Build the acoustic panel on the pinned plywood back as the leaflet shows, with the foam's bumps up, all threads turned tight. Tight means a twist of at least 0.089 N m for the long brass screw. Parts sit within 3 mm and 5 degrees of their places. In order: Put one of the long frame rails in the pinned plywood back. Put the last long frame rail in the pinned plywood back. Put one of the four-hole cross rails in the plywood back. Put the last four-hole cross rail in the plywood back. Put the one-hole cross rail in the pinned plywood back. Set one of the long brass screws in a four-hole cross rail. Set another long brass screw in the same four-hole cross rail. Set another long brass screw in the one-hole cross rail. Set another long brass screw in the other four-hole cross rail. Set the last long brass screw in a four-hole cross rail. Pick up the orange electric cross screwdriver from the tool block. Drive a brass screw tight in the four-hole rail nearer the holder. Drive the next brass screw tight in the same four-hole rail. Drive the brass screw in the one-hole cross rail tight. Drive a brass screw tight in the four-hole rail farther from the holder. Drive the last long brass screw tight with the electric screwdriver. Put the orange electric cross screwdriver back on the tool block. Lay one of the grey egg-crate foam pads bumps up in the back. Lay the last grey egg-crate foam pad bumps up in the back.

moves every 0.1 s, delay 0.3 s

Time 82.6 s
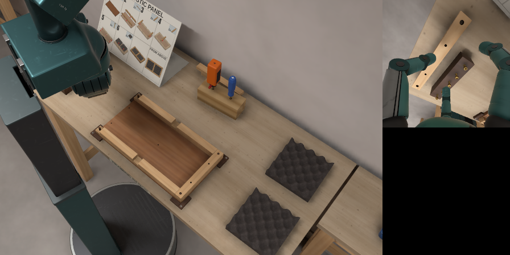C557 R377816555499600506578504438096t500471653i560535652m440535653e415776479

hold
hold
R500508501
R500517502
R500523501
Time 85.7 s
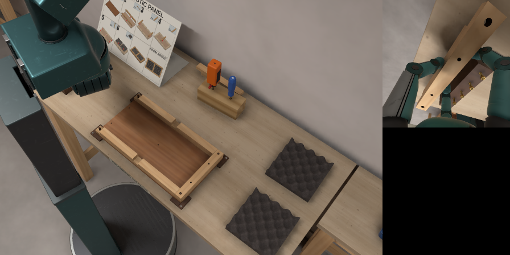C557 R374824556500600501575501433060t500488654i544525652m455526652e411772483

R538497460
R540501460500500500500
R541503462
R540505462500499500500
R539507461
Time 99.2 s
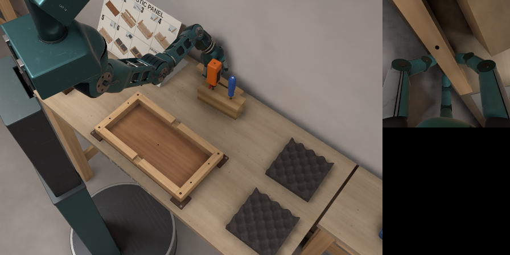C557 R525830538507600504402506518037t500474652i523513655m476514652e467763485

R500469500
R500466500
R500467500
R500467500
R500466500
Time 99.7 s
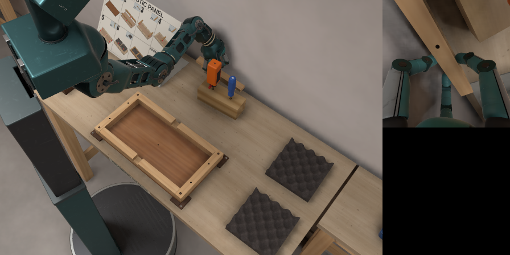C557 R525818538507600504402506518036t500475652i523514655m477513651e467764484

R500466500
R499466499
R498461497
R496457496
R495456495
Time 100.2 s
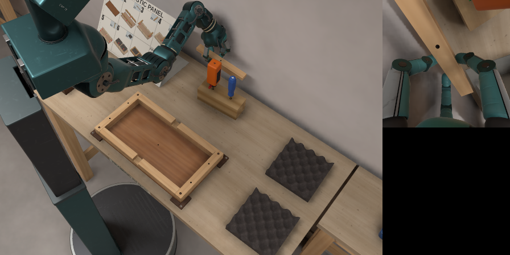C557 R525800538507600504402506518036t500475652i523514655m477513651e468762486

R495455495
R496457494
R496459495
R497468496
R498478498
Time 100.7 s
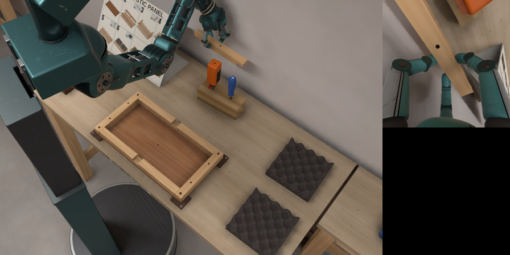C557 R523776536507600504402506518036t500475652i523514655m477513651e470757490

R499489499
hold
hold
B499500500
B491500496
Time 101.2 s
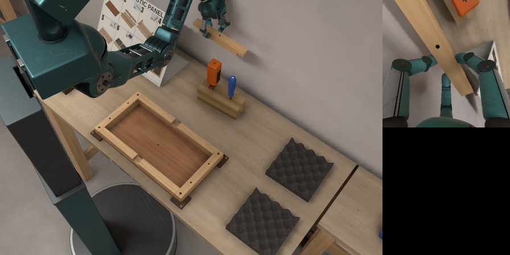C557 R521764534507600504402506518036t500475652i523514655m477513651e472750493

R499499499 B476500490
B462501484
B452501481
B449501481
B453501482
B463500485
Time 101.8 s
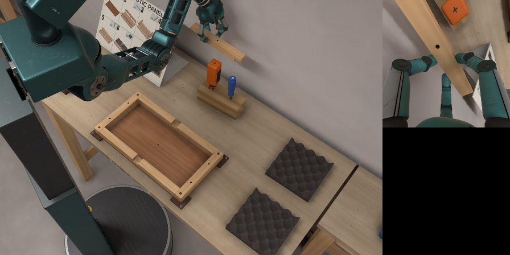C557 R518765527506600503402506521036t500475652i523514655m477513651e467750486

B478500492
hold
hold
hold
hold
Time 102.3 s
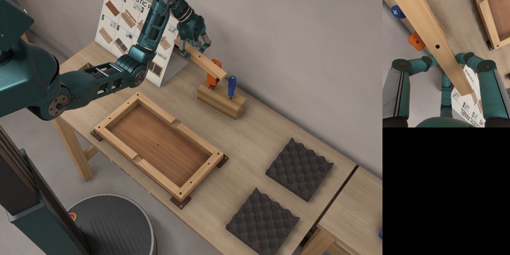C557 R503763508508600504404507527036t500475652i523514655m477513651e452750472

hold
hold
hold
hold
R501501499501502498500
